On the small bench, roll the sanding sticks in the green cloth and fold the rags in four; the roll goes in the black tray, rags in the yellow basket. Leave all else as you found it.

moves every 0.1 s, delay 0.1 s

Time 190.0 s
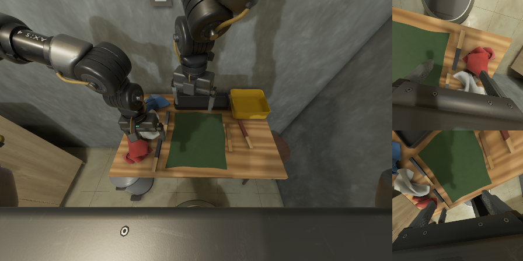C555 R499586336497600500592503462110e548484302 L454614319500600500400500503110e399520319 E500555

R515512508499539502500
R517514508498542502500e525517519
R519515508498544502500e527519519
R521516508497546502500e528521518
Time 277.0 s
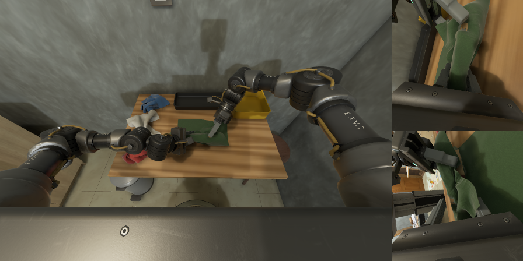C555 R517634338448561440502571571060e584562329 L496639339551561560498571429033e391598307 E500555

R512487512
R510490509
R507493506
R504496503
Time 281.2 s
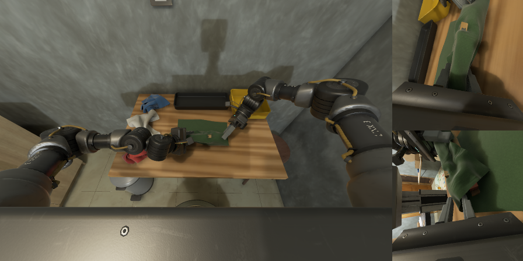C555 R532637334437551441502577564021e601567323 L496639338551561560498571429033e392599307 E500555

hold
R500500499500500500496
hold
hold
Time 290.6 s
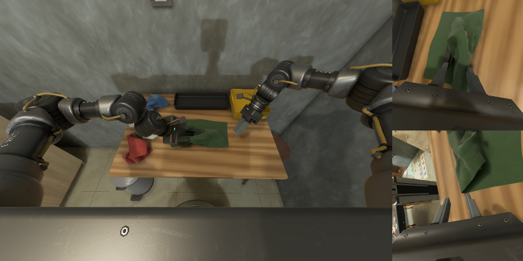C555 R547630337449574456503553585036e615553317 L488633337550581531498537407045e391573318 E500555

L471491506486499507500
L471493507485499507500
L471493507484499507500e493476500
L473494506486499506500
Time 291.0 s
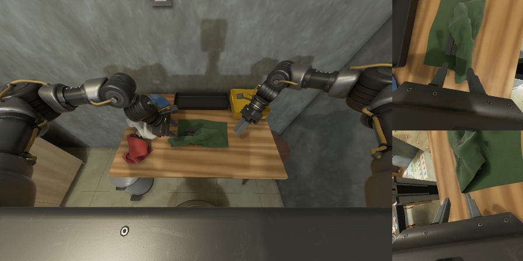C555 R547630337449574456503553585036e615553317 L477629339542589517497520402045e388564318 E500555

L476494505488499505500
L483496503491500504500
L490497503494500503500
L496499501
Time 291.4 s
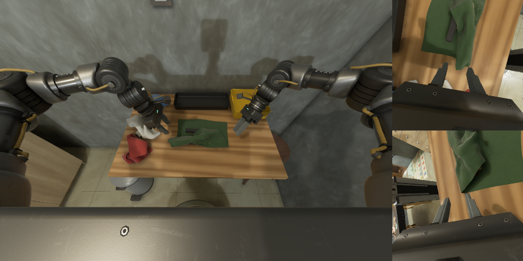C555 R547629337449574456503553585036e615553317 L467626341536593502498503400045e386557318 E500555

hold
hold
hold
hold
hold
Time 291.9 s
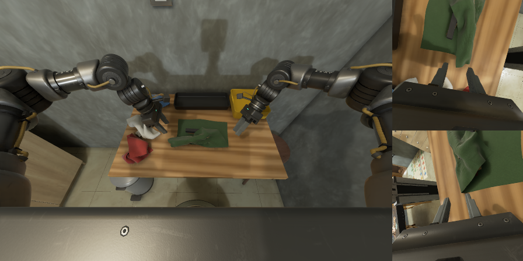C555 R547629337449574456503553585036e615553317 L466626342534594499498500400045e387556319 E500555

L499500500
hold
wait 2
R499500501501498500536 L500501500500500501500
R498500502503495500500 L501503499500500502500e505493504
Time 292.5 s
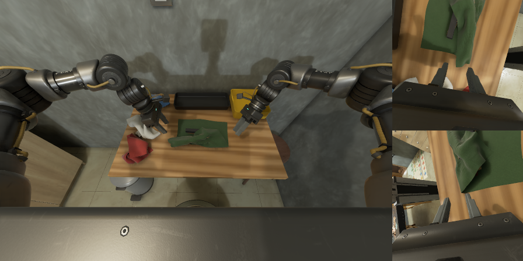C555 R547629337449574456503553585036e615553317 L466626342534594499498500400045e387556319 E500555

R495500503505490500500 L501505499500500504500e509490506
R493501504507486500500 L500506499500500505500e510490506
R491501505508484500500 L500507499500500506500e513491508
R491502505509483500500 L500508498500500506500e513491508
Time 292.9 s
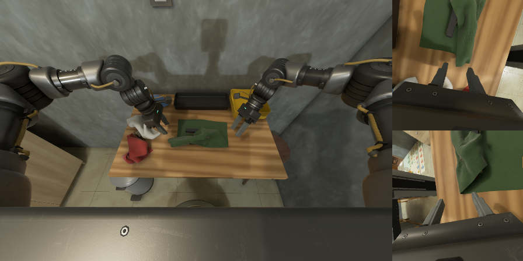C555 R545630338455577455490546588072e608550321 L466628341529596499498500400045e390553321 E500555

R491501506509482500500 L500508498500500507500e515491509
R492501506509482500500 L500508498500500507500e516492508
R492501506509483500500 L500508498500500507500e516494508
R491501506510483500500 L500508498501500506500
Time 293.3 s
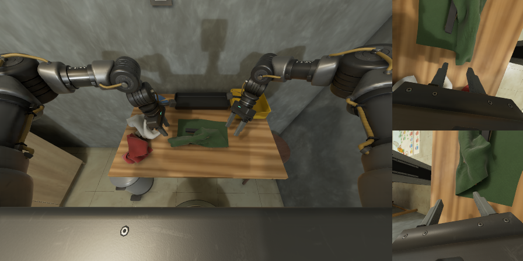C555 R541631340466582455469536588072e599545325 L466632341520598499498500400045e397550324 E500555

R491501506509483500500 L500509498500500506500
R491500507509482500500 L500507499500500507500e518495507
R491501507509482500500 L500509498500500507500e520493507
R491502507509482500500 L501509498501500507500e520492507
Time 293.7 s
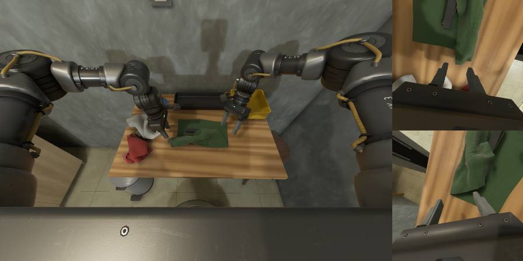C555 R538631343475587458451526583072e592542327 L466635340513599499498500400045e401549326 E500555

R491501507509483500500 L500510498500500506500e516496506
R491501507510483500500 L500510499500500505500
R490500507510483500500 L499511499500500504500
R490501507509482500500 L500511498500500504500e511501504
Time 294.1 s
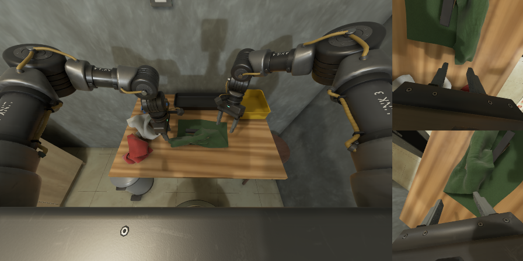C555 R534632346486593465430515569072e583538329 L466640340504600500498500400045e409549329 E500555

R490501507509482500500 L500511499e510497503
R491501507509483500500 L500510499500500502500e510498502
R491500507509483500500 L501510500e505502502
R491500508509482500500 L500511499e503507501
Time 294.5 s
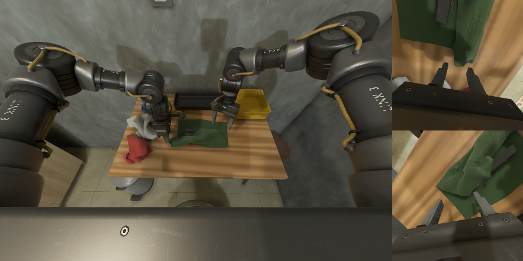C555 R531632348492596473416508554072e578535329 L466643339500600500498500400045e412547329 E500555

R489499508509482500500 L500510500e501505501
R489502507509482500500 L500512499
R490501508510483500500 L500510500
R491501508510483500500 L500509500
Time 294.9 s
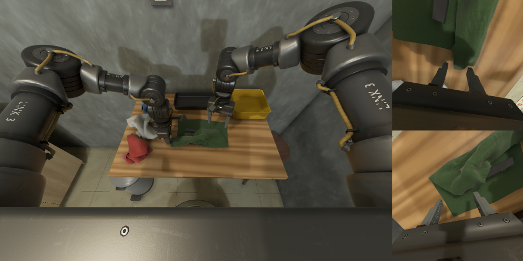C555 R526632352498599486405503530072e571531329 L466647339500600500498500400045e414551330 E500555

R489501508509483500500 L500507500
R488504509508483500500 L500506500
R489514509507487500500 L500504500
R492524508504492500500 L500503500
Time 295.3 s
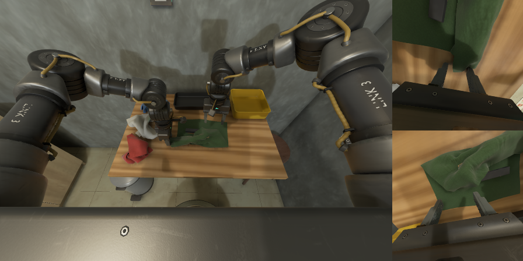C555 R522633355500600496400501510072e567530329 L466650339500600500498500400045e414552330 E500555

R496530504e495528505
R498530502501499500500
R500527500
R500521500
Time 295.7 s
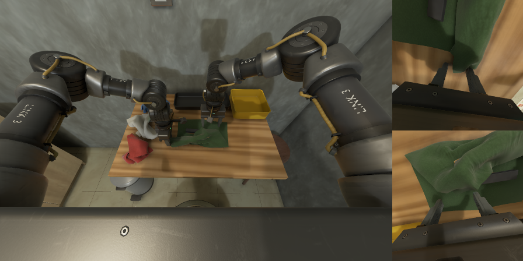C555 R520643357501600500400501502072e564539331 L466651339500600500498500400044e414553330 E500555

R500514500
R500508500
hold
R500501500
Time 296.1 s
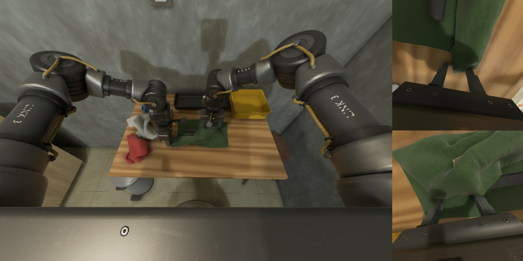C555 R520650357501600500400501502072e564544331 L466651339500600500498500400044e414553330 E500555

hold
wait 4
R500499501
hold
hold
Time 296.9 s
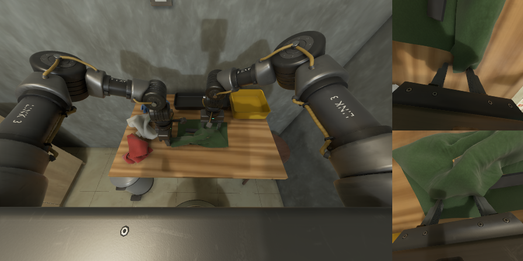C555 R520650357501600500400501502072e563544331 L466651339500600500498500400044e414553330 E500555

hold
R500501498500500500492 L502501500
R500501496500500500482 L502501500500500500495
L503501500
R500500499
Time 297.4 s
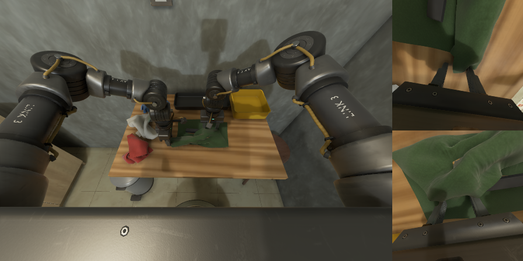C555 R520650356501600500400501502054e564544331 L466651339500600500498500400044e414553330 E500555

hold
R500500500500500501490 L501501500500500499493
hold
hold
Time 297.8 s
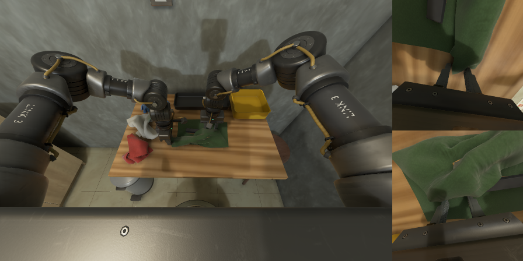C555 R520650356500600500400500503044e564544331 L467651339500600500498500400032e414553330 E500555

hold
R500500500500500500490 L500501500500500500493
hold
hold
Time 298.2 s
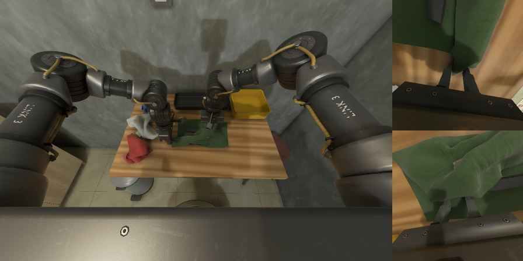C555 R520650356500600501400500502034e564544331 L467651339500600500498500400026e414553330 E500555

hold
R500500500500500500490 L500501500500500500493
hold
hold
hold
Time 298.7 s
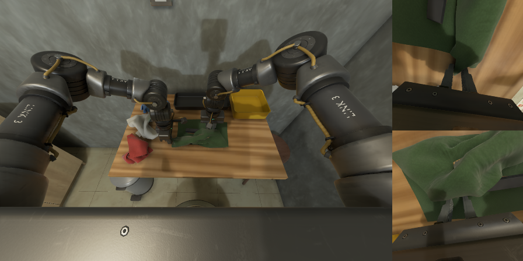C555 R520650356500600501400500502024e564544331 L467651339500600500498500400019e414553330 E500555

R500500500500500500490 L500501500500500500492
hold
hold
hold
R500500500500500500493 L500501500500500500494
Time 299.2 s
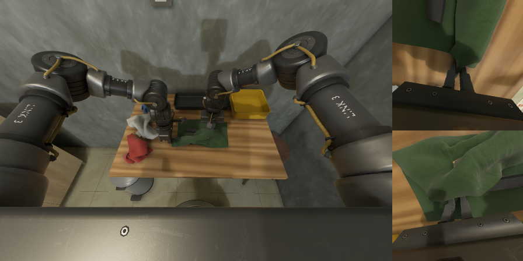C555 R520650356500600501400500502014e564544331 L467651339500600500498500400012e414553330 E500555

R500500500500500500493 L500501500500500500494
R500500500500500500495
hold
hold
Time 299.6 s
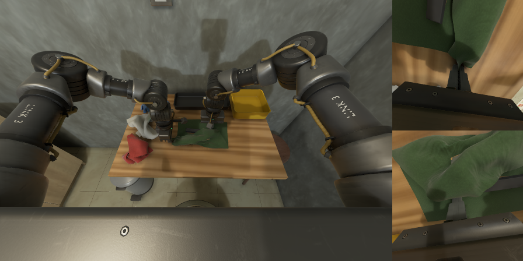C555 R520650356500600501400500502000e564544331 L467651339500600500498500400002e415553330 E500555

hold
hold
hold
hold
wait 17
